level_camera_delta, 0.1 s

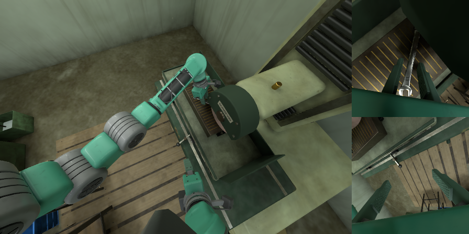R 52 478 -49, -2 94 34, 21 34 -92, 104. L 171 600 333, 36 91 -22, -51 0 -86, 33. Base. Camera 1626, 0 93 36, 100 0 0

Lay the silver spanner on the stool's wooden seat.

R500500500 L500508500
